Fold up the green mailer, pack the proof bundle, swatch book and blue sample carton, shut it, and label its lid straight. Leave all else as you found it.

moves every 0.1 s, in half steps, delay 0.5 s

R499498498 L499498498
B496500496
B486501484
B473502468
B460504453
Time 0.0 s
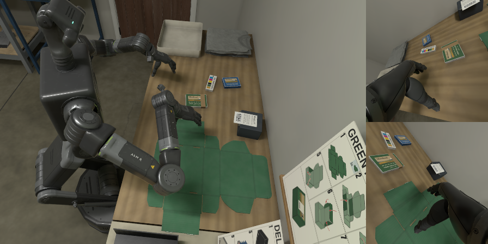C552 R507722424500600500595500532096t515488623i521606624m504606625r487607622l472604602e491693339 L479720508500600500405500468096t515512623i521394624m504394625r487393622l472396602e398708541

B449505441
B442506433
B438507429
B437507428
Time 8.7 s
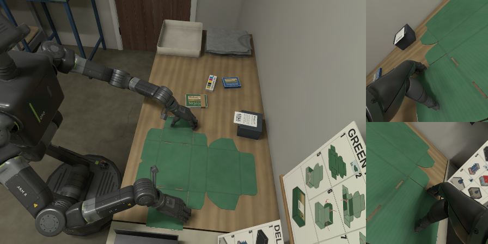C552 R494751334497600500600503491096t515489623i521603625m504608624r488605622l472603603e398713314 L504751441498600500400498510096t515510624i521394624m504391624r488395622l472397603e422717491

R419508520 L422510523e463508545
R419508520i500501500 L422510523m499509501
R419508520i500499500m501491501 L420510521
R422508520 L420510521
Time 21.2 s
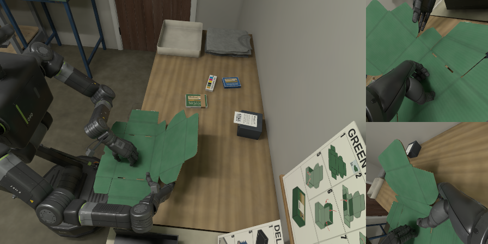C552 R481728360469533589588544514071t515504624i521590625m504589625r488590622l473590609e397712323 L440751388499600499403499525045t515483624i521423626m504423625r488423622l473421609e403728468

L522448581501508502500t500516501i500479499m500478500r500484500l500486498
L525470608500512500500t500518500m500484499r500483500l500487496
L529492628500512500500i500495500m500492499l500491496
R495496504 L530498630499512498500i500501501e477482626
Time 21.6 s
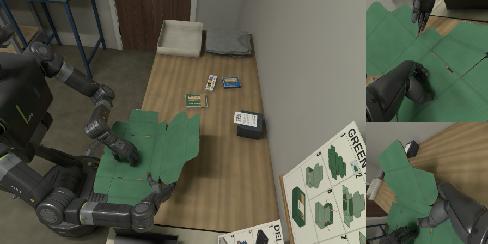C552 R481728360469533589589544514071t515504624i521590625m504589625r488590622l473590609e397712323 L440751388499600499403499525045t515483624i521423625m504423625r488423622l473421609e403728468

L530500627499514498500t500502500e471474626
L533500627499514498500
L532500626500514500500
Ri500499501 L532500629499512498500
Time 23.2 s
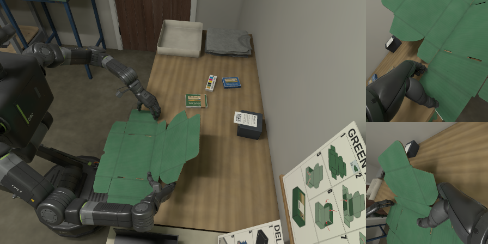C552 R481728360469533589589544514070t515504624i520589626m504589625r488590622l473590609e397713323 L459749459500600500413500549090t515506624i521400626m504400625r488401622l473403606e385712528

Lt501498501m501497502
R487496500501494489500
R462490501505484469500 Lt501497501m501496502
R438486501508476451500
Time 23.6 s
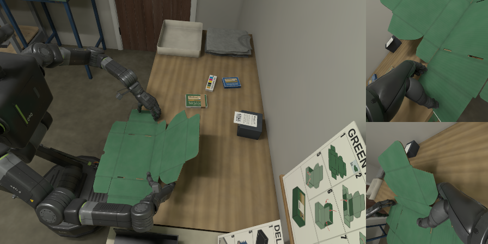C552 R481728360469533589589544514070t515504624i520589625m504589625r488590622l473590609e397713323 L459751459502600500413502549091t514507624i521401626m504402624r488401622l473403606e384713527

R428486502510472441500i499500501 Lm500495502
R432492504507470441500 L493528501
R442504503504466444500i499498501 Lt501497500m500495501
R450512503500464445500t500503500i500497500m500499500r500495500l500497500 Lt501497500m500494501
R459518504497462447500t500510500i500494500m500497500l500496500
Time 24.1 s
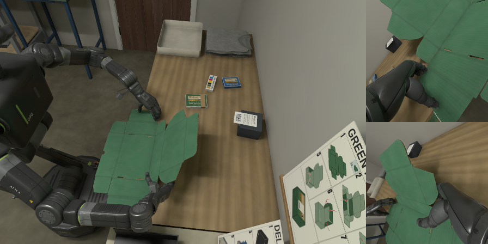C552 R478728360469535588591537518071t515504624i521590625m504589625r488590622l473590609e395715322 L460751459502600499413502549090t515507624i521401626m504403625r488401622l473403606e384713528

R464518504492460448500t501517500i500490500m500495500r500495500
R471522506488456452500t500498500i500498500m499500500r500503500l499505499
R478522508482454455500t500494500i501499500m500501500r500503500l499505499 Lt501496501m501494501
R481524509479454457500 Lm501493500
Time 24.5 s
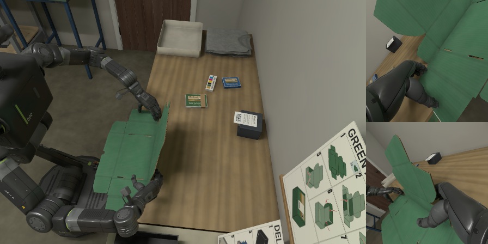C552 R465727360467544584593501536072t515504624i520591626m504589625r488590622l473590609e384724320 L459751459503600499413503549090t515506624i521401626m504402626r488401622l473403606e384713528

R484522509475454458500l499503499
R488520510470456462500
R494514511464456465500t500503500i500498500m500499500r500495500l500497500 Lm500493500
R495514512461458467500t500508500i499496500m500498500r500494500l500495500
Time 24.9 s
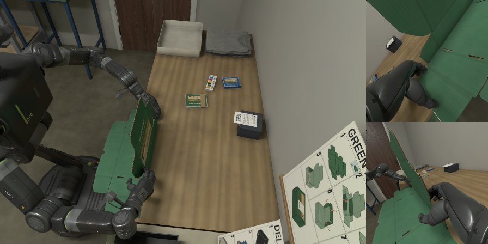C552 R458730360465559573577473559056t516516625i521586626m504586625r488585622l474584611e384725320 L459751459502600499413503549090t515506624i521401626m504402626r488401622l473402606e384713528

R496510514458458473500t500509500i499495500r500499500l500501500 Lt502496501
R499506517453460482500t500498500i500498500m500499500l500502500e534458500
R500504521450464488500t500499500i500495500m500496500r500499500l500498500e537450497
R497508527451470489500t500503499i500498500m500498500e530454495 Lm500493501
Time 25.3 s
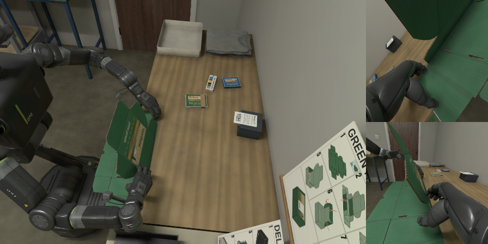C552 R454735361465578552548467582066t515507625i521589625m504588625r488588622l472589609e388722321 L459751459502600500413502549090t515506624i521401626m504401625r488401622l473402606e384713528

R493514525462478490500t500513499i500495501m500497500e516470494
Rt501520497i500492500m500495499e506486495
Rt500495500i501502501m500499500
Ri502505501 Lt502497501m499493500
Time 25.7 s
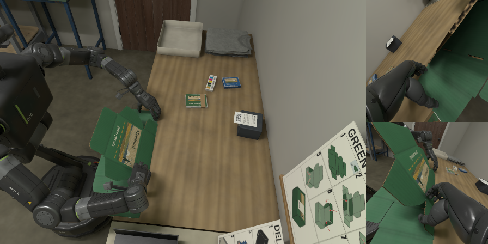C552 R454738363471595515515489598059t515512625i521585625m504586625r488586622l472588609e395713321 L459751459502600500413502549090t515506624i521401626m504401625r488401622l473402606e384713528

R496516490507506505500t499485501i502508501m500503500r500501500l500502500
R497510484523518509500t500488500i502514500m500507500r500506500l500506500
R498506476540528513500i502515500
R498500473549532513500i502514500
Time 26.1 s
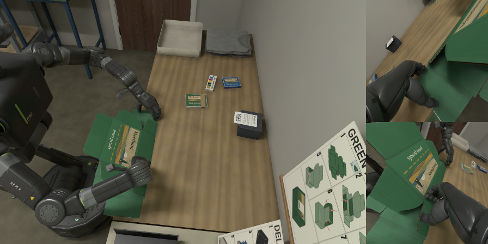C552 R453737366477597493503508600042t515523624i520578625m504582625r488583622l472584609e398708320 L459751459502600499413502549090t515505624i521401626m504401625r488401622l473402606e384712528

R503492476548534516500i501509500l500501500 Lt503497501
R508488482544538520500i501503500
R512486487538540528500i500499500
R512488490536540532500i500497500
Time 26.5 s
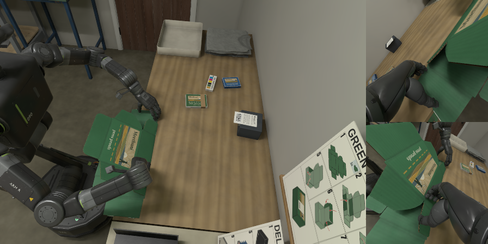C552 R453738365475597500507502600057t515511624i521581625m504584625r488584622l472587609e397710319 L459751459502600499413502549090t514506624i521401626m504401625r488401622l473402606e384712528

R513486491531540536500t500499500i500497500m500501500r500501500l500501500 Lt504497501
R516486494527540537500i500496500
R519484494523540539500i500496500r500501500
R522486494520542541500i499496500 Lt504498501m499492501
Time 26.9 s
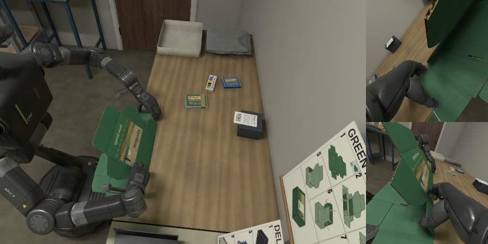C552 R453736362469589534529475592072t515505624i522596625m504588625r488589622l472590609e390716316 L459751459502600500413502549090t514505625i521401626m504401625r488401622l473402606e384712528

R524486495515540545500i499496500
R533486498511538546500i499496501
R538486499506538547500i500497501 Lt502498500i500501500m500498500
R544488499503538550500 Lt501492501i500504501m500502500
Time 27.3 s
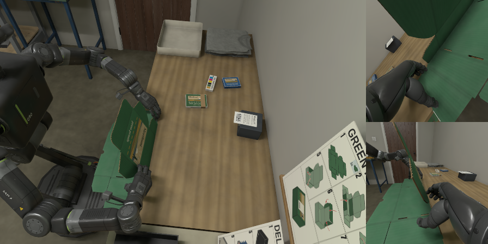C552 R455733361464572560558467575072t515505624i522594625m504589625r488589622l472590609e385720315 L459751459502600500413502549090t514505625i521401626m504401625r488401622l472402606e384712528

R546490498502536551500i501500500 Lt501485502i500508501m500504500
R548492501500532552500e523474493 Lt501482502i500508501
R554494501496530554500 Lt501486502i500504500
R561496500492526555500 Lt501490502i500502500m500502501
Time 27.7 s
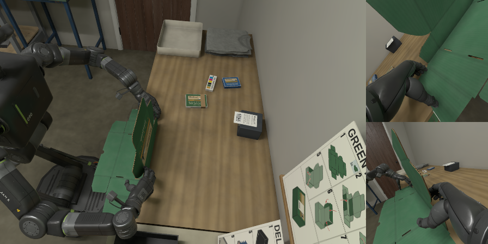C552 R459729361464554576582480553070t515504624i521589625m504589625r488590622l472590609e382722314 L459751459502600499413502549089t514505625i521401626m504401626r488401622l472402606e384712528

R554498501493520543500i499501500 Lt501493501i500501500m500502501
R531500502495510525500 Lt501495501i500499500m500501501
R510502502 Lt501496501i500498500
hold
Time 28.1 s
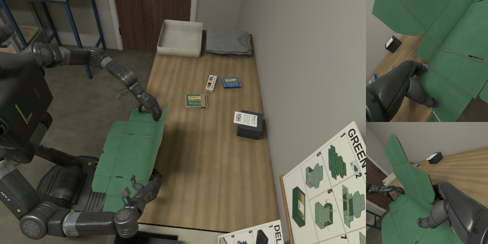C552 R468727360467540586594512531070t515504624i522589626m504589625r488590622l472590609e386717313 L459751459502600500413502549088t514506625i521405626m504401625r488401622l472402606e384713527

Lt501497501i500498500m500500501
hold
Li500499500
hold
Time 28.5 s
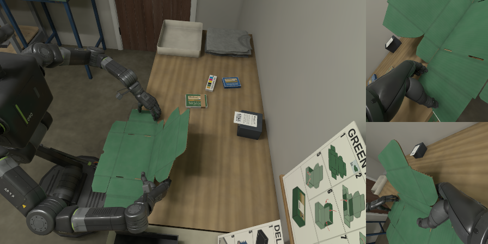C552 R476726360467535588591536520070t515504624i521589626m504589625r488590622l472590609e392712315 L459751459502600499413502549088t514506624i521405626m504402625r488401622l472402606e384713527

R504502502
Lt501495501
hold
Li500501500
hold
R499498493499500498500 L494520502i500500499
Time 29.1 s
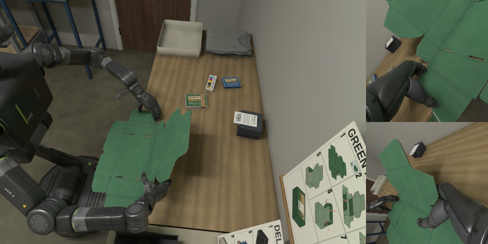C552 R476726360467535588591536520070t515504624i521589626m504589625r488590622l472590609e392712315 L459751459502600500413502549089t514506625i521403626m504402624r488401622l472402606e384713527

R490494445492500494500 L490482498501502504500t501497501i500498500m500499501r500499500l500498499
R475486395482500489500 L487444488501510504500t501498500i500501500m500505501r500502500l500503501
R450478369468506485500 L488436450500528500500t501494500i500507500m500512501r500508500l500508503
R424474381456512483500 L487454411500546500500t501492499i500510500m500512500r500511500l500511504
R406476422450520485500 L486486395500550500500t500491500i500510500m500512500r500511500
R402478460450524488500 L491494407500546500500t500491500i500509500m500505500r500510500l499502500
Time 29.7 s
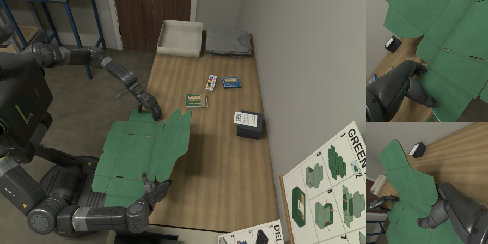C552 R476726360467535588591536520070t515504624i521589626m504589625r488590622l472590609e392712314 L459751459501600500413501549089t514506625i521403626m504401624r488401622l472402606e384712528

R400480488451524489500t500504500i500499499m500498500r500498500l500498500 L495500417500542500500t500497500i500503500m500504500r500504500l499499499
R395488498455512478500t500510500i500493499m500492500r500492500l500493500e376452427 L493502416500544500500t500498500i500503500r500503500l499498499
R387498500458496467500t500514500i500488500m500488500r500488500l500490500e362436432 L494502407500546500500t500498500l499497498
R389508503467482462500t500513500i500487500m500488500r500488500l500492499e364416440 L493502406497546500500l499496498
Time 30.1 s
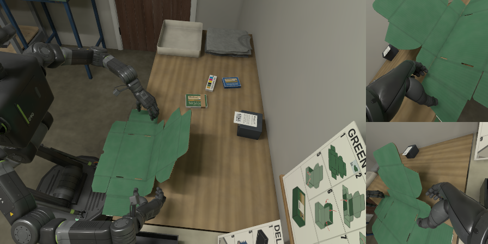C552 R469724340474553581595531510070t515504624i521589626m504589625r488590622l472590609e382710302 L457743451500600500422500562074t515499625i521409626m504411626r488408622l473412609e389711525

R413512506483470465500t500511500i500487500m500488500r500488500l500491499e391412457 L493500416497542500500t500497500l499493498
R436518508494462468500t500509500i500488500m500488500r500488500l500489500 L493502427499538498500t500496499i500503499m500502499l499492498
R451520508499460472500t500508500i500490500m500489500r500490500l500489500 L496502435500534500500t500501500i500500499m500501500
R457520505499462472500t500507500i500496500m500495500l500495500e455448491 L496506443500530500500t500500499m500499500l499499499
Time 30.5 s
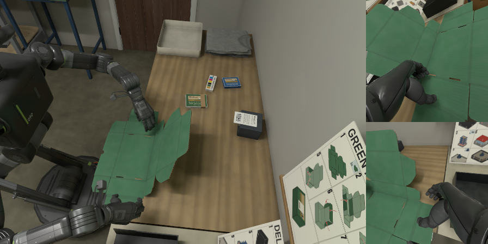C552 R451722333491578562597521487064t515508624i521587625m504587625r488587622l473587610e359704287 L456743434500600501443499582061t515492625i521416626m504417626r488416622l473418611e398713515

R461520507499464474500t500502500i500497500m500497500r500497500l500497500e459512504 L496508453500524500500t500501500i500499500m500499500
R461520504499466474500t499502500 L496510461499520498500t500499500l499501500
R460520503500466476500t500503499i500497499m500498499 L496510464500518500500l500501500
R454524502501460470500t499500500i500499500m500499500 L496516471500514500500l501502500
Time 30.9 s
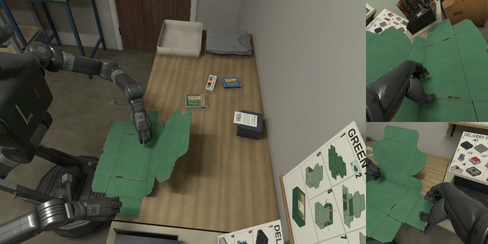C552 R434725333502587549600495505031t515524624i521569625m504569625r488569622l472572609e335685277 L455743416500600500471500596055t515488624i521419625m504418625r488417622l473413610e408714500

R441532506499448462500t500504500i500498500m500499500 L498526483500508500500l501502500
R427548510501440452500t501511497i500495499m500497499 L499536496
R418564515503442445500t500501500i501500500m499500500 L498540501
R419582520507456444500t500497501m500501501 L500532503
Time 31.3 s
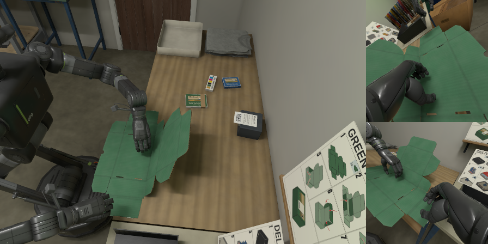C552 R428729334506587550595480525022t515528624i521565625m504565625r488565622l472567609e329687278 L454745408500600500485500599056t515489624i521418625m504418625r488417622l472413609e410714494

R422602523512476447500m500502501 L500522503
R431616528516492452500i500502501e432586617
R438622532522502455500e445576619 Li500498501m500499501
R452612549524504458500
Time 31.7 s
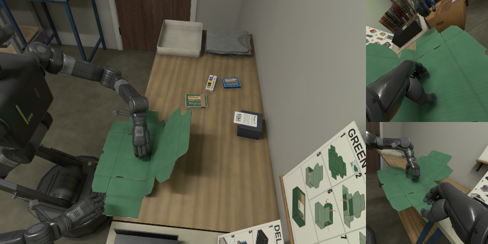C552 R417735335511585552576459551015t515533624i521562625m504563625r488565622l472567609e319707287 L454749403500600500491500600056t515489625i521418625m504418625r488417622l473415609e411715490

R472590577530506464500 Lt500498500
R495566605532504470500
R507550621533504474500 Li500497500
R515540622531502478500e529542594 L500522506501500502500t500497500i500496500
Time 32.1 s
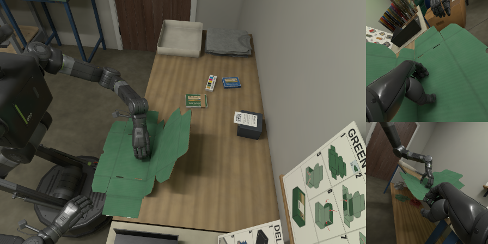C552 R402754339532572562544431558019t515530624i521564625m504564625r488565622l472567609e304730312 L454751403501600500491500600056t515490624i521419625m504418625r488417622l473415609e411716489

R520532621528502481500e531530566
R526522607522502486500e531518536 Lm500498500
R533508590e526514527 L500522503i500496500
R540496574e524512527
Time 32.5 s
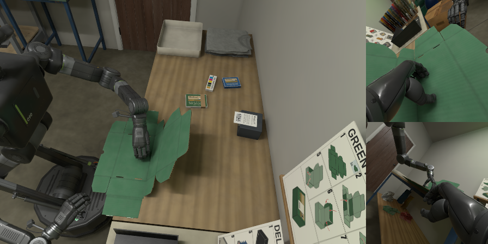C552 R397768352547552571529415543020t515530624i521565626m504564625r488565622l472567609e303739329 L454751403501600499491501600056t515490624i521419625m504418625r488417622l473415609e410716489

R542490567500500500500e522510516 Lm500499501
R536490554e520506501
R522496531e512502495
hold
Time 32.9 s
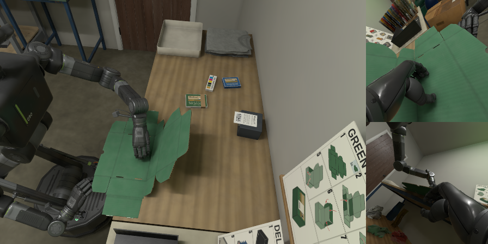C552 R401774374554531578518405526020t515530624i521565626m504564625r488565622l472567609e309746342 L454751403501600499491501600056t515489624i521418625m504417625r488417622l473415609e410716489

R503500500 Lt500497501
Lm500499501
hold
hold
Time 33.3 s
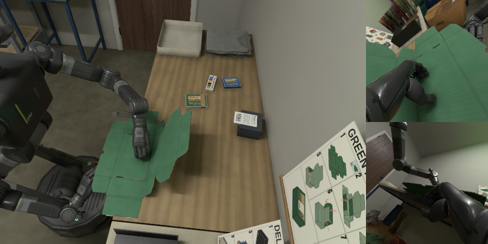C552 R408773388555529578516404524020t515530624i521565626m504564625r488565622l472567609e314748345 L454751403501600499491501600057t515489624i521418625m504417625r488417622l473415609e410716489

hold
R503500497 Li500500501
Li500501501
Lt499497500
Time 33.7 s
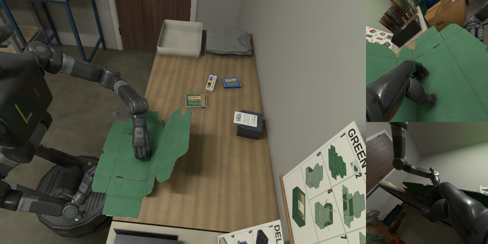C552 R409773389555529578516404524020t515530624i521565626m504564625r488565622l472567609e314748345 L454751403501600500491500600058t515489625i521415625m504418625r488417622l473415609e411716489

Li500502500
hold
R500496500
R490474501494498505500 Lt499496499i500503499
R480448501488496508500 Lm499498500
R479428500479494513500
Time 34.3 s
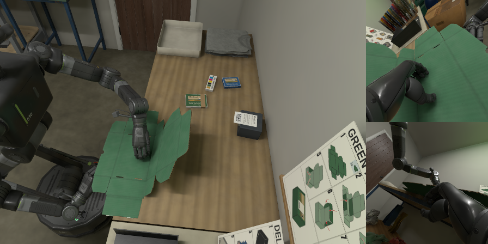C552 R409773388555529578516404524020t515530624i521565626m504564625r488565622l472567609e315748345 L454751403501600499491501600057t515489625i521416626m504418626r488417622l473415609e410716489

R486420499475492517500e460466426 Li500503500
R502416499469490519500 Lt500495500
R516414497467488520500r500503500 Lm500498501
R534418497463494521500
R549428495460500524500 Lt500494501
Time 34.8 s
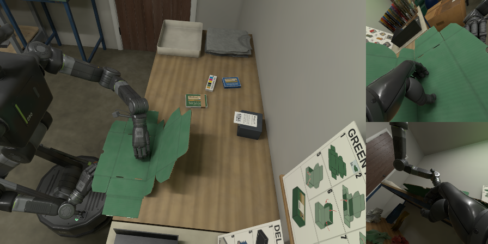C552 R406767388553535578519406529020t515530624i521565626m504564625r488564622l472567609e310746343 L454751403501600500491501600057t515490624i521417625m504418625r488417622l473415609e410716489

R554440498460508524500l499503500
R556454497464514523500e597460413
R554466498467520523500r500499500l498503500e575500480 Li500503500m500498501
R558478500468530525500l497503500e561540537 Lt500494500
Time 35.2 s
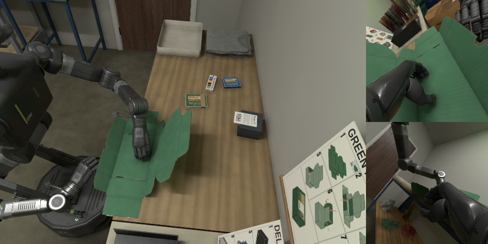C552 R406753388542555572528417548020t515530624i521565626m504564625r488565622l473565609e307740327 L454751403501600499491501600057t515490624i521417625m504418625r488417622l473415609e410716489

R561490500468540527500e558560574 Lm500497501
R564498500470548526500l496503501 Li500502501
R561504500472550529500l495503501 Lt500494500
R555510500477550528500
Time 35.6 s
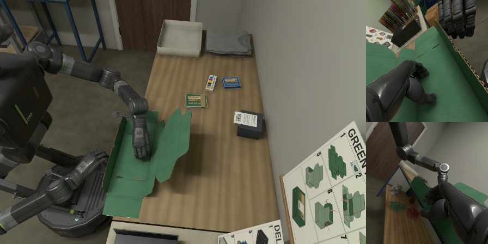C552 R414744387535577554542436564020t515530624i521565626m504564625r488565621l474566609e323731304 L454751403501600500491500600056t515489625i521418625m504418625r488417622l473415609e411716489

R545512500480544525500r500501500l495502500 Li501501500
R528510499487528516500l496501500
R513504500r499503501
Rr499505502l498500500
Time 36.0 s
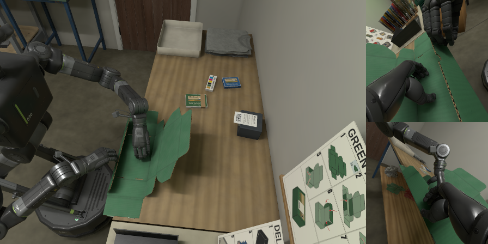C552 R426742386530592526570460559020t515530624i521565626m504564625r488564621l474567609e338742319 L454751403501600500491501600056t515488625i521419626m504417625r488417622l473415609e410716489

Rl499500500 Lm500500501
Rr499506502l500499500 Lt500496500i500501500
R495502497502492499500l502499500
R470494496506476489500r498507503l503499500 Lm501500501
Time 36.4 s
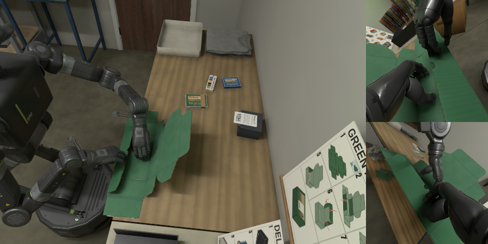C552 R431744386523596513584474547020t515530624i521565626m504564625r488561620l471568609e347746330 L454751403501600499491501600055t515488625i521418626m504416626r488417622l473415609e410716489

R445490497513458484500
R428490499514444483500r499506502
R428498499514442488500 Lt499496500i500500499
R436506500514448488500r500502500 Li499499499
R448516500516458491500r501497499e454450434
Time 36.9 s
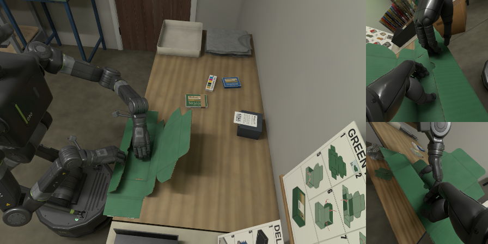C552 R430743386524596514583473548020t515530624i521565626m504564625r488563621l471567609e345745327 L454751403501600499491501600055t515488625i521419626m504417626r488417622l473415609e410716489

R456522501518468490500r501496499e455458451 Li500499500m500500501
R463526500519472491500r501496499e462464462 Lm500500501
R464528502518474490500e468466467 Lm500500501
R473524499515480493500 Lm501500500
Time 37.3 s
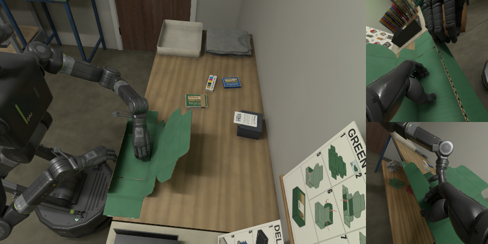C552 R419742386527592527564462567020t515530624i521565626m504564625r486569623l473567609e337739313 L454751403501600499491501600055t515489625i521419625m504417626r488417622l473415609e410716489

R484516500509488495500 Lt499496499
hold
hold
R501500502 Li500500501m500500501
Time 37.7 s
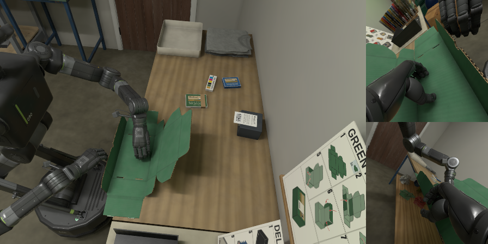C552 R410745387525587542544451575020t515530624i521565626m504564625r487566622l473567609e328730303 L454751403501600500491501600056t515489625i521418625m504417626r488417622l473415609e410716489

hold
Re489516518 Lt499495501
Re477536544
Re469552569 Li500499500
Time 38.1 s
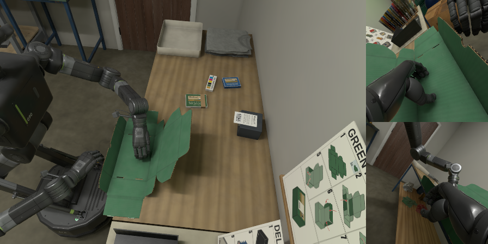C552 R406748387524583551535444575020t515530624i521565626m504564625r488565622l473567609e325727300 L454751403501600500491500600056t515489624i521418625m504417625r488417622l473415609e410716489

Re470554579
Re475552585
Re479548589
Re485544592 Lt499496500m500501500
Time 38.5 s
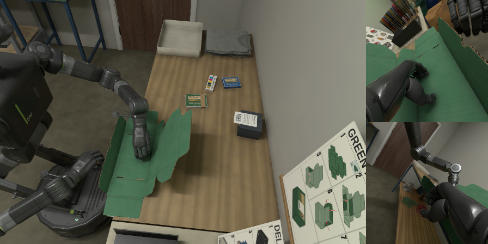C552 R406748387524583550535444575020t515530624i521565626m504564625r488565622l473567609e323730304 L454751403501600499491501600056t515489624i521418626m504417625r488417622l473415609e410716489

R503500500e490540596
Re494536597
Re500530595 Li500499500
Re504520568
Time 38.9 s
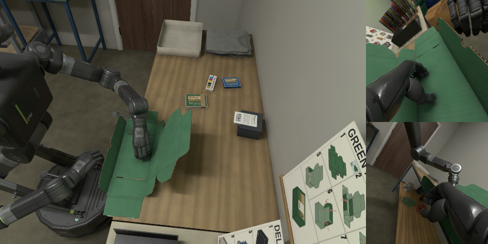C552 R406748387524583551535444575020t515530624i521565626m504564625r488565622l473567609e319737315 L454751403501600500491500600056t515489625i521418625m504417625r488417622l473415609e410716489

hold
Lt499496500
Lm501502501
hold
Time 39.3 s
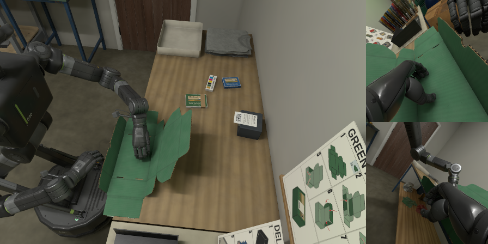C552 R406748387524583551535444575020t515530624i521565626m504564625r488565622l473567609e317747337 L454751403501600500491500600056t515488625i521418625m504417625r488417622l473415609e410716489

hold
R486486456503488516500t500495500i500505500m500505500r500505500l500505500 Lt499496500
R471472417505480533500t500489500i500510500m500511500r500511500l500511500
R469468394511488543500t500484500i500515500m500516500r500511500l500512500
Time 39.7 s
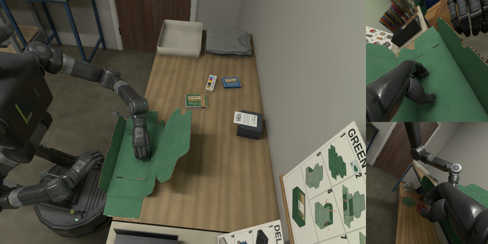C552 R406748387524583551535444575020t515530624i521565626m504564625r488565622l473567609e317748341 L454751403501600500491500600056t515488624i521418625m504417625r488417622l473415609e411716489

R478476408516506547500t500482500i500517500m500517500r500513500l500517500e502482448 Lm501502500
R492486433521528543500t500484500i500515500m500515500r500514500 Li500501500
R502494456520542538500r500513500
R508500469520552535500l500503499
R509502474519554534500l500503499
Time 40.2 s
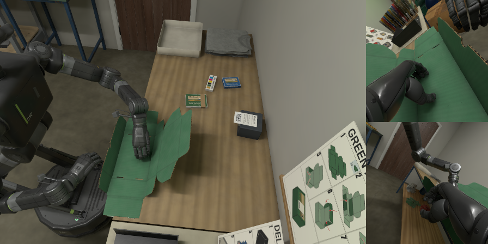C552 R402745378510584553535447577034t515523625i521571626m504571625r488572622l473574609e321745330 L454751403501600500491501600056t515489624i521417625m504417625r488417622l473415609e410716489

R510504478519556534500
R511504480519556534500l500501500
R511504482517556532500 Lm500501500
R511502482519556531500e451488532
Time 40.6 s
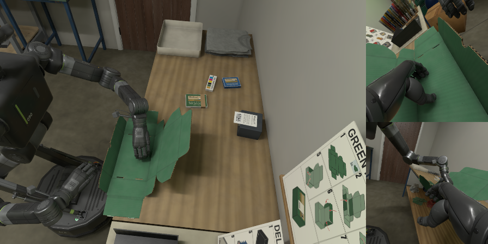C552 R399742367499578562558449564067t515506625i521588626m504588625r487587622l473589609e317744329 L454751403501600500491500600056t515489624i521417625m504418625r488417622l473415609e410716489

R513502481519558531500e447478512
R518504481518556530500e456478504 Lm500500501
R534504484515550527500
R555502487512540524500e525512505
